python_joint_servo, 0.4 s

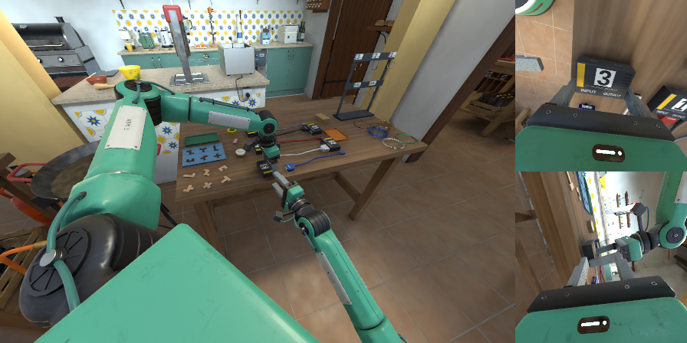R joints 29 -1 -57 95 -148 20 -96, 529 274 51, 41 91 1, 0 -1 100, 51. L joints 108 57 -121 99 96 -65 7, 612 356 27, 11 -7 -99, 53 85 0, 90. Torso joints 499. Camera 121 53 517, 59 45 -67, 60 -80 0
right.servo_j([0.511, -0.013, -0.998, 1.665, -2.576, 0.350, -1.682])
right.gripper.move(0.051)
left.servo_j([1.889, 0.990, -2.116, 1.732, 1.681, -1.138, 0.123])
left.gripper.move(0.090)
torso.move(0.499)

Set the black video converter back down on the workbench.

right.servo_j([0.511, -0.011, -0.999, 1.665, -2.574, 0.348, -1.682])
left.servo_j([1.883, 0.989, -2.117, 1.733, 1.673, -1.131, 0.129])
left.gripper.move(0.080)
